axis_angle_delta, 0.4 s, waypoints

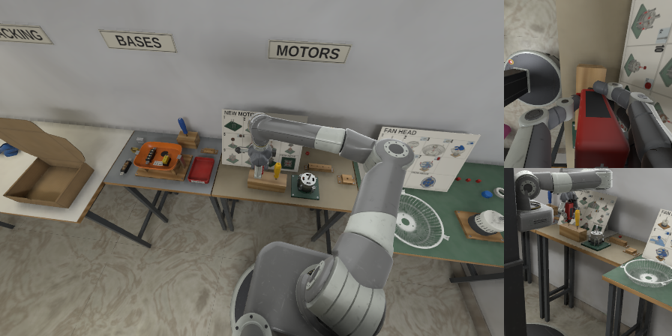R 504 271 141, 1 0 -100, 99 12 1, 36, tips 0 -23 174, 30 17 175, 0 36 179, -30 20 176. Base. Camera 9 175 909, 54 14 -83, 26 -97 0

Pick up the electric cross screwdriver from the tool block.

position: -0.1 0.0 3.7; rotation: -0.10 0.99 -0.05 0.1; gripper: 2.1; thumb: 0.0 2.1 -0.8; index: 0.0 -0.4 -0.1; middle: 0.0 -3.0 -0.9; ring: 0.0 -0.6 -0.2
